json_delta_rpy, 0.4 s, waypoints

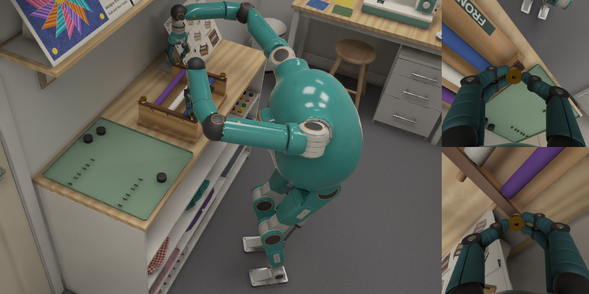R 489 -497 148, 0 0 -100, 92 39 1, 17, tips 0 -17 145, 12 18 146, -12 16 146. L 439 -102 148, 0 0 -100, -27 96 0, 18, tips 0 18 145, 12 -18 146, -12 -17 146. Base. Camera 578 1351 1403, -13 -70 -70, -99 10 8

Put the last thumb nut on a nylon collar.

{"right": {"position": {"x": 0.6, "y": 0.3, "z": -1.9}, "rotation": {"roll": 0.0, "pitch": -0.1, "yaw": 18.6}, "grip": 0.16, "thumb": {"thumb_x": 0.0, "thumb_y": -2.4, "thumb_z": 0.1}, "index": {"index_x": 0.0, "index_y": 2.3, "index_z": 0.2}, "middle": {"middle_x": 0.0, "middle_y": 2.7, "middle_z": 0.2}}, "left": {"position": {"x": 0.3, "y": -0.2, "z": -0.8}, "rotation": {"roll": 0.1, "pitch": 0.1, "yaw": 18.1}, "grip": 0.17, "thumb": {"thumb_x": 0.0, "thumb_y": 2.8, "thumb_z": 0.1}, "index": {"index_x": 0.0, "index_y": -2.7, "index_z": 0.1}, "middle": {"middle_x": 0.0, "middle_y": -2.0, "middle_z": 0.3}}, "base": {"forward": 0.1, "left": 0.1, "turn_left": 0.0}}
